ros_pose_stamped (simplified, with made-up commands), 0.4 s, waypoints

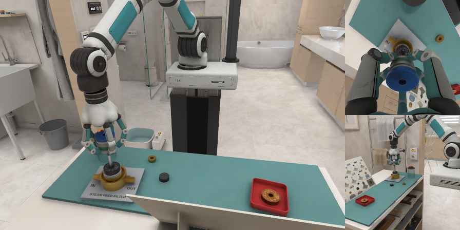R 635 -179 173, 0 0 -100, 15 99 0, 52, tips 0 -34 146, 32 -10 146, 20 27 146, -20 28 146, -32 -11 146. Base. Camera 1131 152 553, -86 -21 -46, -22 98 -4
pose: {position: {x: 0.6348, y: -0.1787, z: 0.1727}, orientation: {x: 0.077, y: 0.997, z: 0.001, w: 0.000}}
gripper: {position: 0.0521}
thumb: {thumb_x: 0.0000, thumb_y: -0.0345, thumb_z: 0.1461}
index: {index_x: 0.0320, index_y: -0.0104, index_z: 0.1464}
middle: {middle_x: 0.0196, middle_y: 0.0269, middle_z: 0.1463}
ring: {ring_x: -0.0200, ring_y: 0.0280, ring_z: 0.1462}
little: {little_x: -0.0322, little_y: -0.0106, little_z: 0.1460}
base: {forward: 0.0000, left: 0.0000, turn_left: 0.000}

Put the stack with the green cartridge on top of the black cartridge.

pose: {position: {x: 0.6348, y: -0.1790, z: 0.1250}, orientation: {x: 0.077, y: 0.997, z: 0.001, w: 0.001}}
gripper: {position: 0.0374}
thumb: {thumb_x: 0.0000, thumb_y: -0.0263, thumb_z: 0.1433}
index: {index_x: 0.0191, index_y: -0.0072, index_z: 0.1414}
middle: {middle_x: 0.0124, middle_y: 0.0177, middle_z: 0.1419}
ring: {ring_x: -0.0128, ring_y: 0.0172, ring_z: 0.1415}
little: {little_x: -0.0211, little_y: -0.0060, little_z: 0.1413}
